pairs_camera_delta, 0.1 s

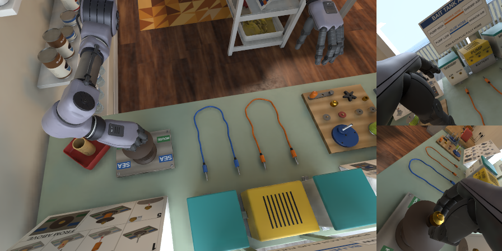R -179 46 638, 3 43 90, 100 -9 1, 27, tips 15 26 124, 22 68 125, 5 67 125, -11 40 66, -27 38 59. L 377 -227 610, 2 74 67, -18 -66 73, 96, tips 15 12 123, 26 -105 124, 5 -106 125, -16 -106 122, -40 -102 103. Base. Camera 740, -4 -42 -91

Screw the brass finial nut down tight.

R: position x=+1 y=+0 z=-1 rotation rx=-0.4 ry=-11.6 rz=-25.4 grip=-7 thumb thumb_x=+0 thumb_y=+4 thumb_z=+0 index index_x=+0 index_y=-4 index_z=+0 middle middle_x=+0 middle_y=-3 middle_z=+0 ring ring_x=+0 ring_y=+0 ring_z=+0 little little_x=+0 little_y=+0 little_z=+0 | L: position x=+0 y=+0 z=+0 | base forward=+0 left=+0 turn_left=+0.0
